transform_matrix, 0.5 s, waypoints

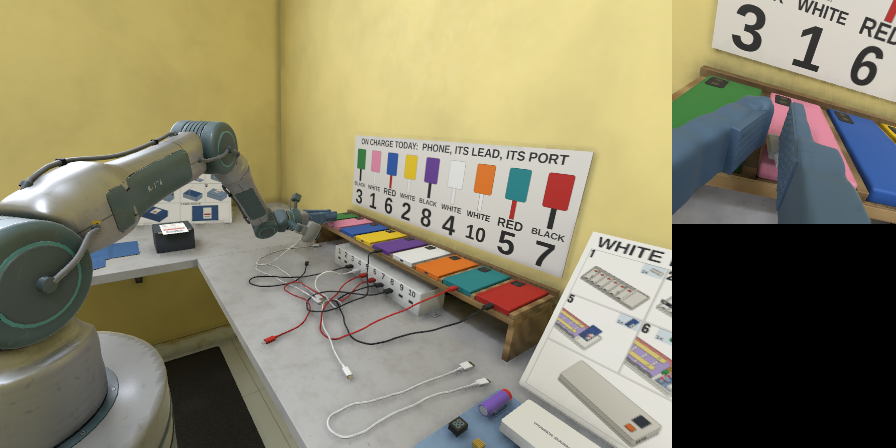R 527 719 131, 94 34 -2, 34 -94 0, 10. Base. Camera 303 -360 426, 21 94 -28, 98 -20 4
matrix: 0.014 0.337 0.941 0.527 0.006 -0.941 0.337 0.719 1.000 0.001 -0.015 0.131; gripper: 0.010
base: 0.000 0.000 0.000

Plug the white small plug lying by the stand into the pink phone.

matrix: 0.017 0.335 0.942 0.526 0.013 -0.942 0.335 0.716 1.000 0.006 -0.020 0.125
